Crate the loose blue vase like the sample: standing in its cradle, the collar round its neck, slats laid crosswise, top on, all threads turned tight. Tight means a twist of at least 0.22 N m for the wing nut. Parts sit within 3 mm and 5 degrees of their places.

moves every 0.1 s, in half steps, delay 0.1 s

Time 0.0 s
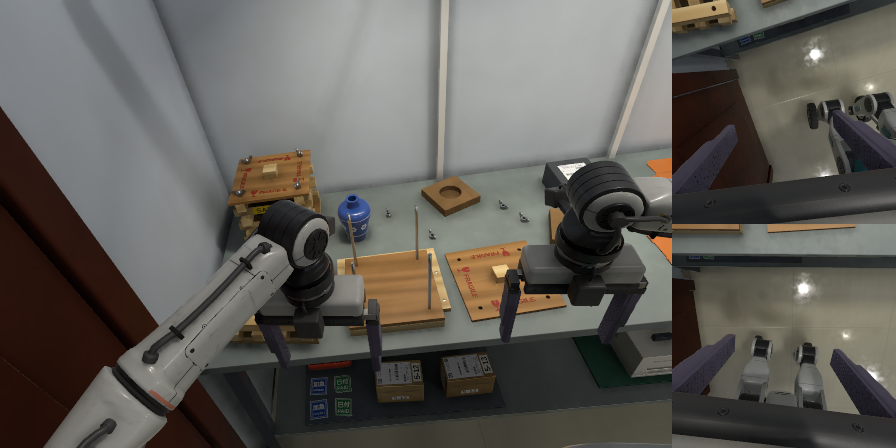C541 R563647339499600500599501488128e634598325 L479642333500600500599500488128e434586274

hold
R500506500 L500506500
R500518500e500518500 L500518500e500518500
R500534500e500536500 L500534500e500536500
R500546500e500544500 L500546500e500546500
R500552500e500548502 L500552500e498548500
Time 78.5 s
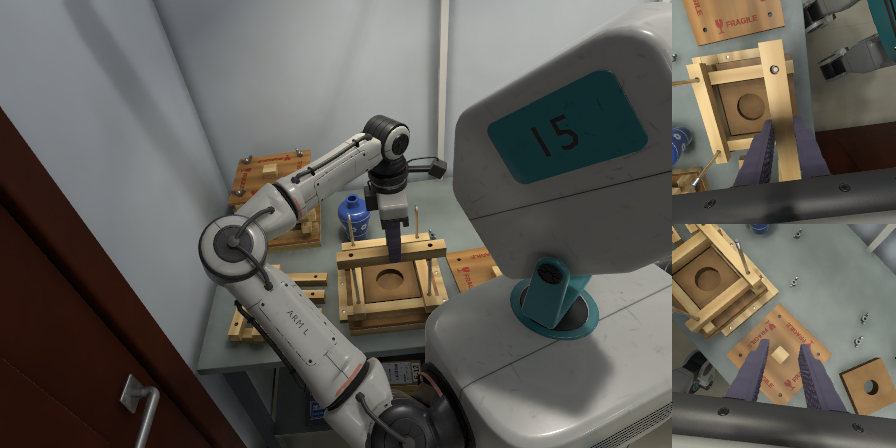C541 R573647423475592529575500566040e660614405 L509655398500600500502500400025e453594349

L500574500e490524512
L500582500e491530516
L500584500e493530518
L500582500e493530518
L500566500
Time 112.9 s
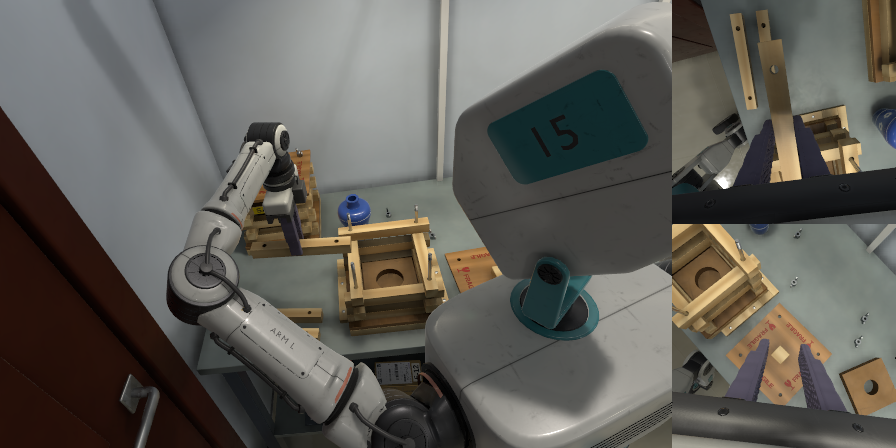C541 R573647423475592529575500566040e660614405 L460654412499600500507500600025e443597339

L584468462500496498500e516472489
L588484462500496498500e516476491
L590500459500496498500e515480495
L592512459498496498500e516480499
L590516461500496498500
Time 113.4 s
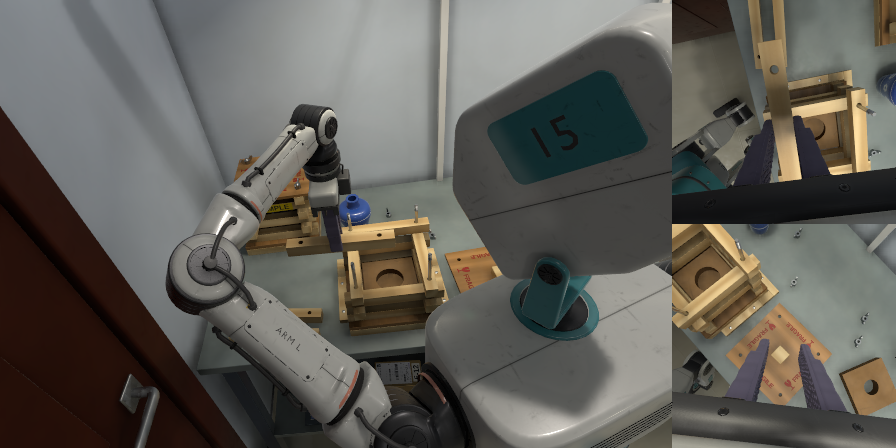C541 R573647423475592529575500566040e660614405 L484647401500600501503499600025e448589335

L587514464500496498500
L571512469500496498500
L551510477
L526504489
L507500496
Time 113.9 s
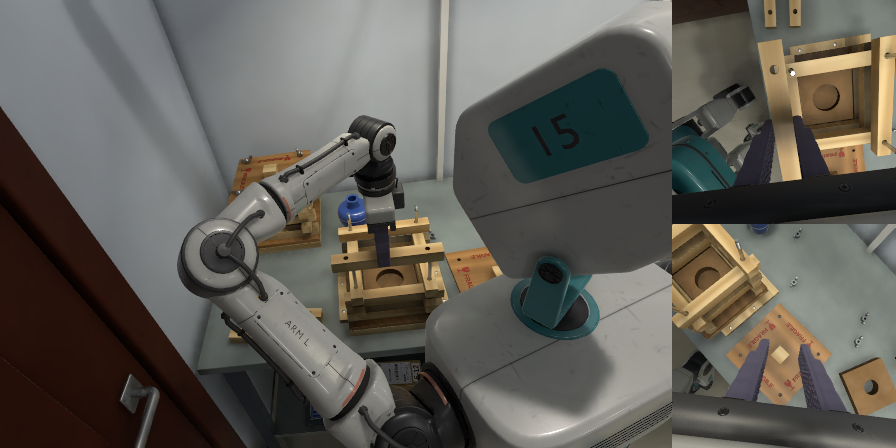C541 R573647423475592529575500566040e660614405 L505651392500600500499500600025e453585337

hold
hold
L499502515
L499502527
L500504531
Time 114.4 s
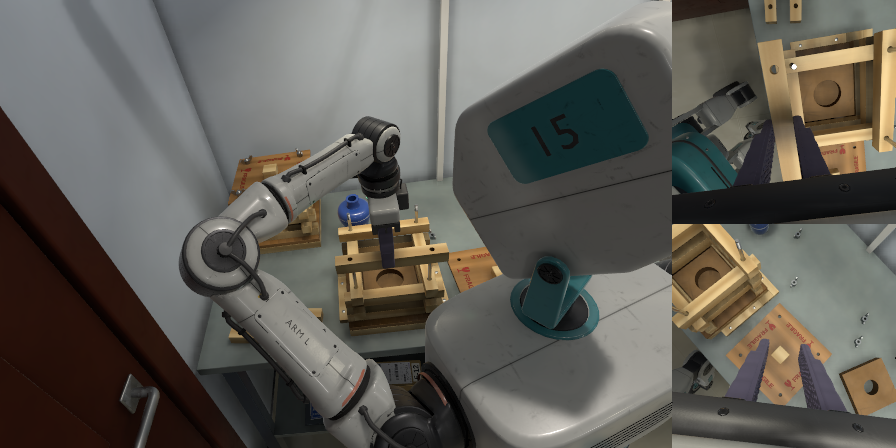C541 R573647423475592529575500566040e660614405 L506651392501600500499500600025e453585338

L500506529
L499508516
L501510504
L500512500e502498500
L500518500e502500500
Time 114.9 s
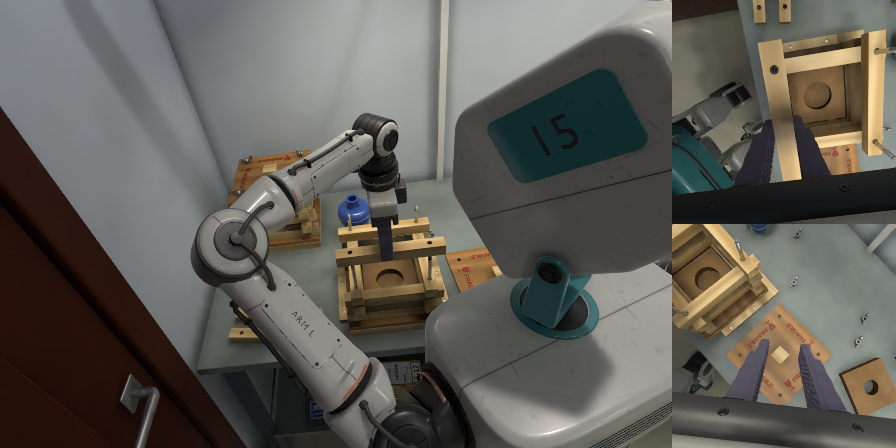C541 R573647423475592529575500566040e660614405 L506653398501600500499500600025e455586342

L500536500e497508505
L500552500
L500564500
L500568500
L500556500
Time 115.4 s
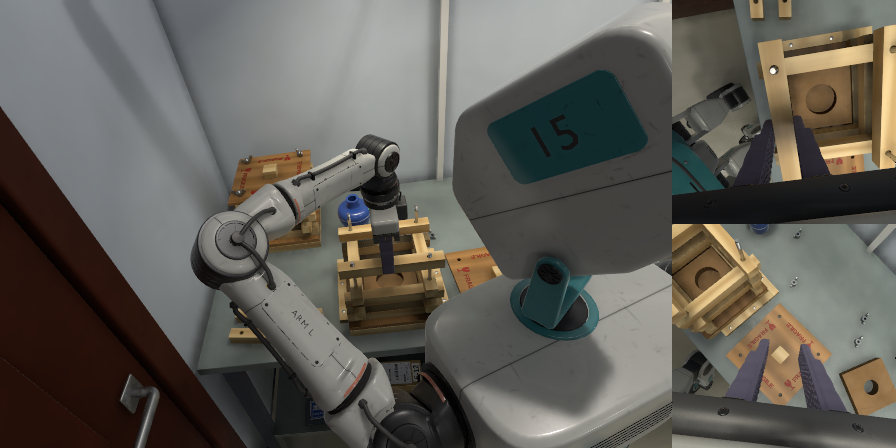C541 R573647423475592529575500566040e660614405 L506665398501600500499500600025e454589344

L500538500500500500511
L500518500
hold
L500500500
hold
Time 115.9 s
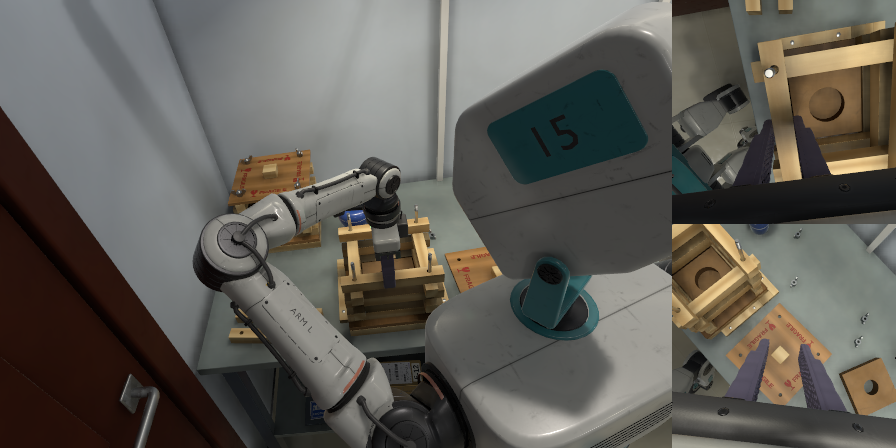C541 R573647423475592529575500566040e660614405 L506674398501600500499500600035e453592346

hold
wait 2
L498470509500496498530e505490493
L496440521499490494500e508484490
L494426540500484492500
L491424557502476489500
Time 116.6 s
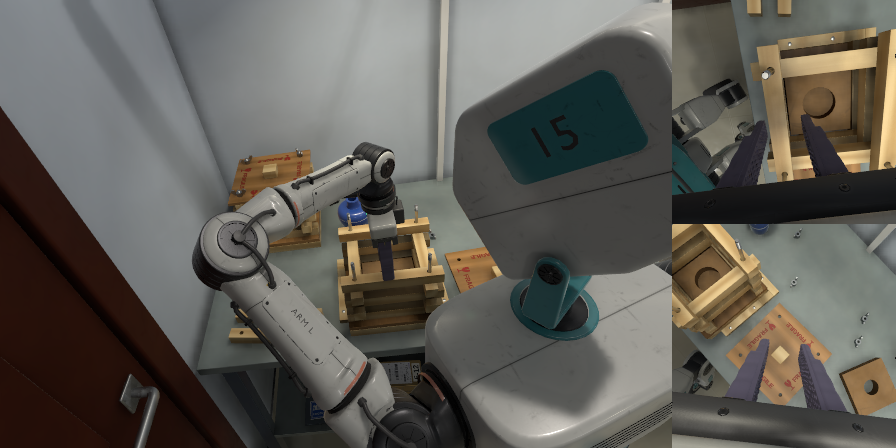C541 R573647423475592529575500566040e660614405 L505665401504600500494500600057e453590345

L488436572503470485500
L487458578503468485500
L486488580505468485500
L484510583505468485500e508520529
L485522585507468486500e508522529
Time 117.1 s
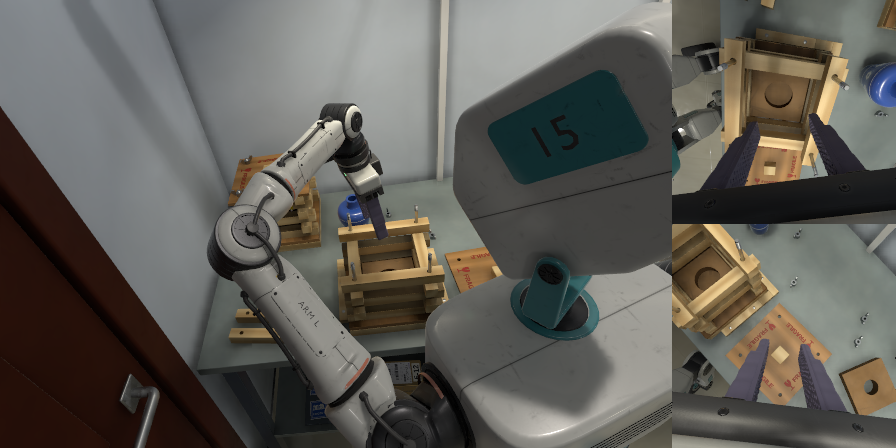C541 R573647423475592529575500566040e660614405 L502654422517598506466501594066e456592350

L485526585509468486500e506526527
L484528583509466486500
L482528583510466488500
L483528585512468489500
L483528585512468489500
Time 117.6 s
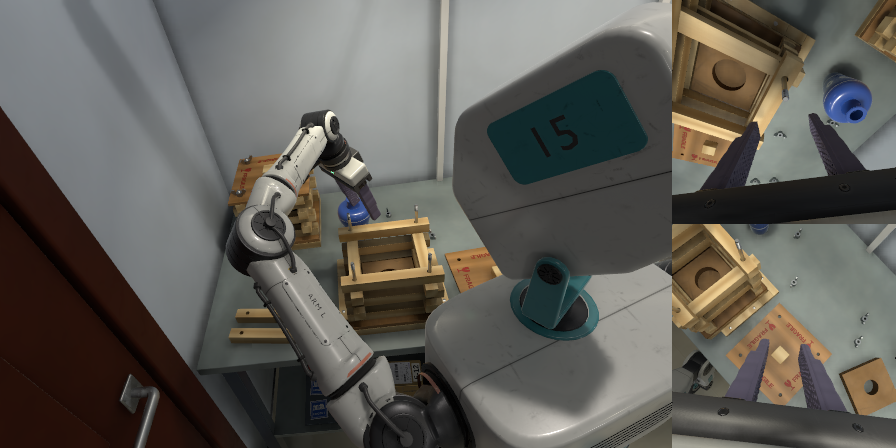C541 R573647423475592529575500566040e660614405 L497661445526595519438501579066e459600359

L483528585514466489500
L481526586514466489500e515528525
L481526586514468491500e522528526
L482526581515468493500e522530526
L483520567513474493500e519526523
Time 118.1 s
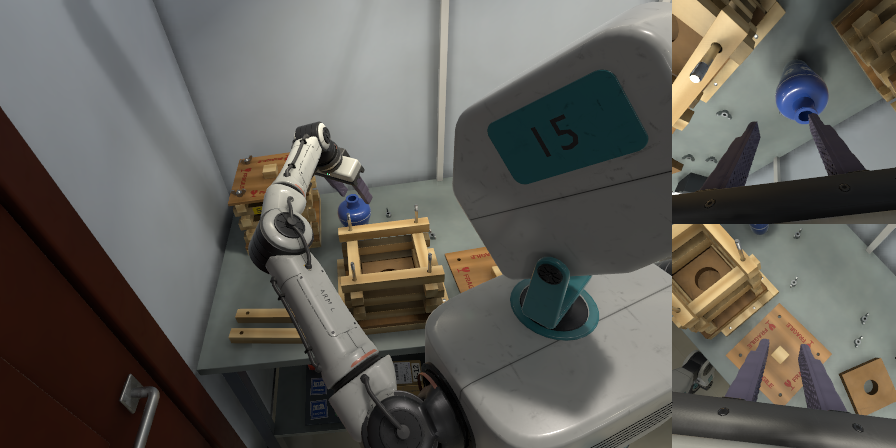C541 R573647423475592529575500566040e660614405 L492668469526588538417500556066e464609367

L488514549509482496500
L493508528506490499500
hold
hold
hold
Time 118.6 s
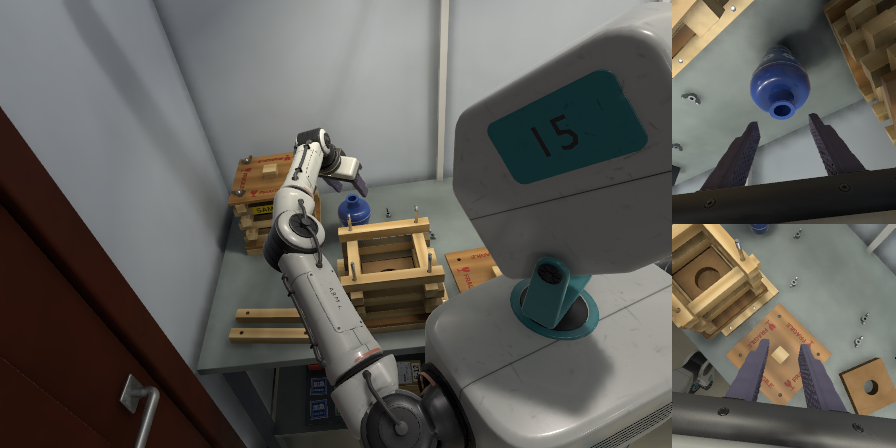C541 R573647423475592529575500566040e660614405 L490671478524585546411500546066e468614372

L499518496
L497536495
L495536497
L498526498
hold
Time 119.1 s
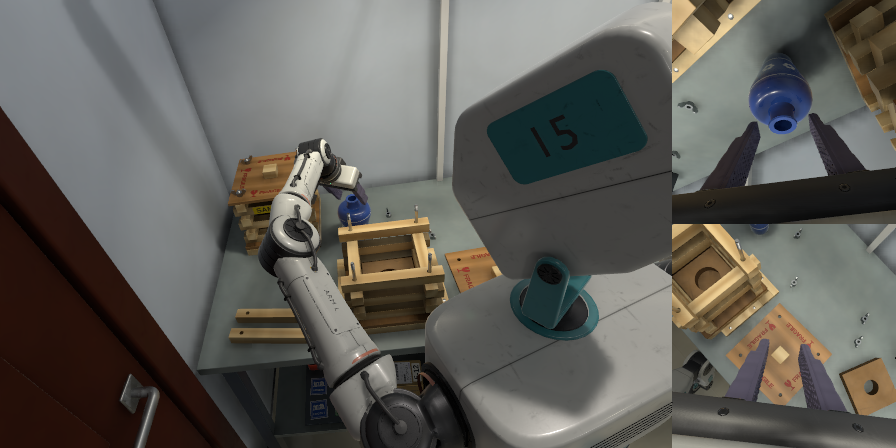C541 R573647423475592529575500566040e660614405 L489677477524585546411500546066e465616371

L500504500
L500500500
L502500500500500500494
L500500500
L500500500500500500494
hold
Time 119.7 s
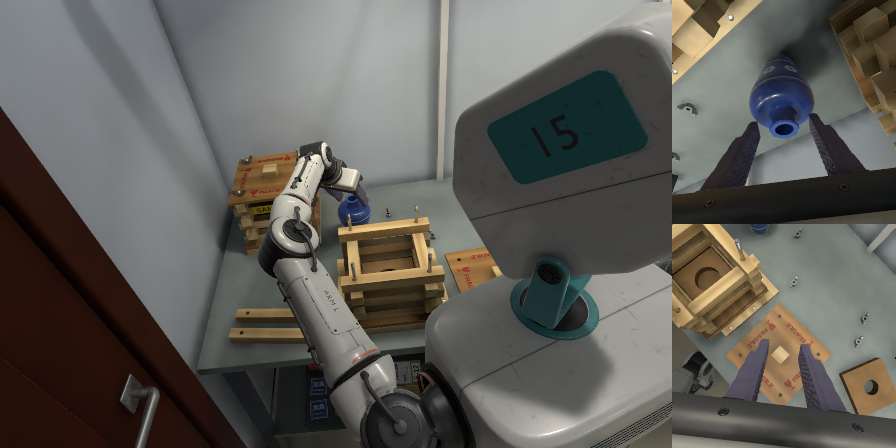C541 R573647423475592529575500566040e660614405 L489679477524585546411500546066e465616371

L500500500500500500494
hold
hold
hold
L500500500500500500494
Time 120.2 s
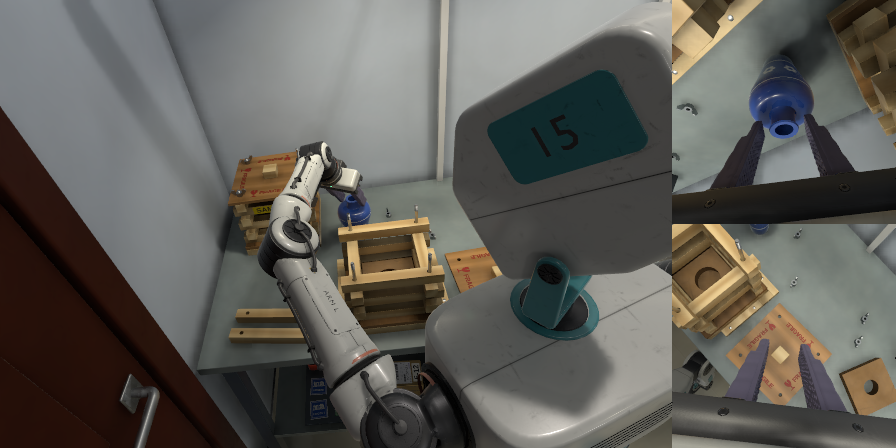C541 R573647423475592529575500566040e660614405 L489679477524585546411500546054e465616371

hold
L500500500500500500494
hold
L500500500500500500494
hold
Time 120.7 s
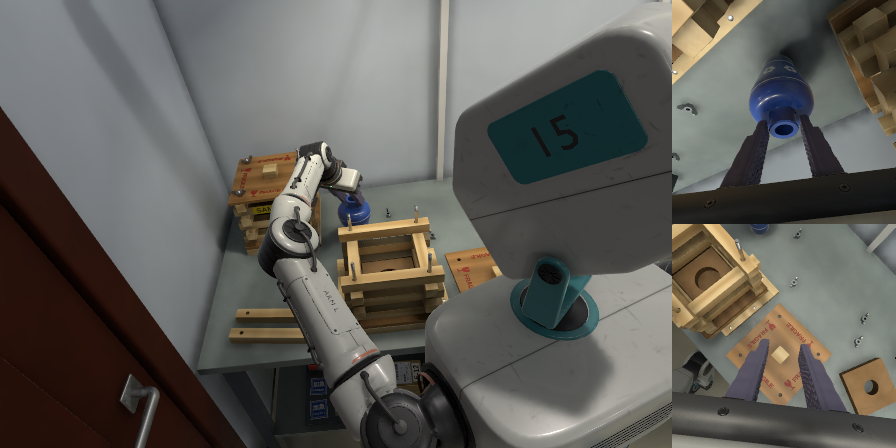C541 R573647423475592529575500566040e660614405 L489679477524585546411500546036e465616371

L500500500500500500494
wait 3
L500500500500500500494
hold
hold
L501470496
L504440489500504500500
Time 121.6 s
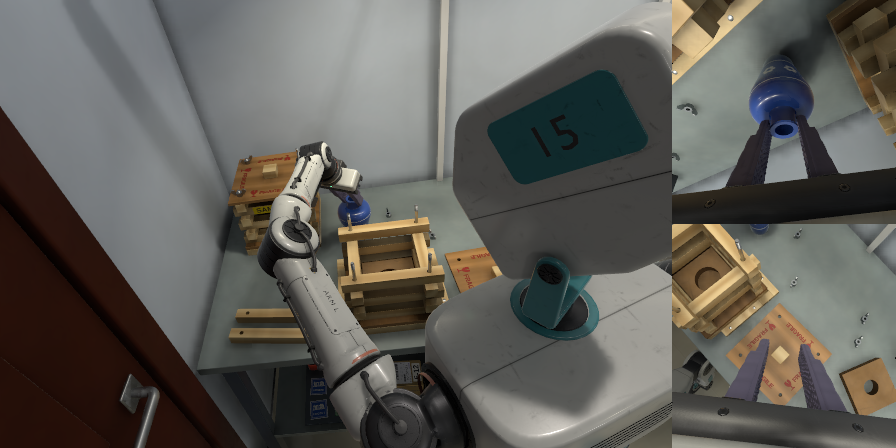C541 R573647423475592529575500566040e660614405 L489678477524586546411500546035e465616371

L509414476502512500500
L513406463502518500500e489452474
L514402458502518500500e490450473
L516402458500518498500e495460476
L516404458500520498500e500466480
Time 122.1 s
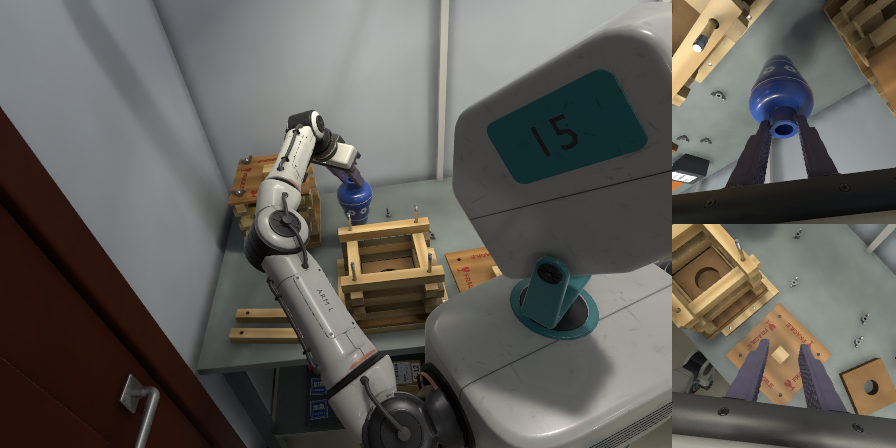C541 R573647423474592529575500566040e660614405 L492655468529585543418500557035e463606365

L514406458500520500500e506466480
L516406458502520500500e509468484
L517406456502520500500e511470485
L518414447500524500500e509474484
L520430437500528500500e498476480
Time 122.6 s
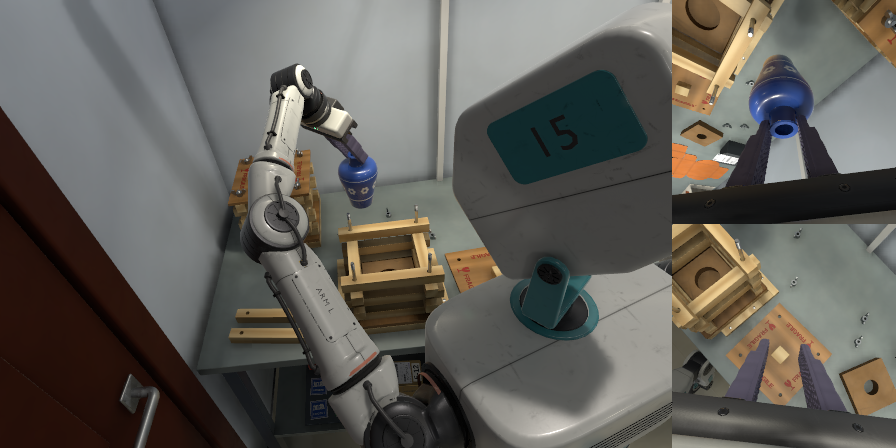C541 R573647423475592529575500566040e660614405 L497629456537585536431500572035e465597361

L524462428500532498500e472490471
L525490423500534498500e452502467
L523516422500536500500e446510466
L525530421500536500500e450514465
L525536421500534498500e453518469
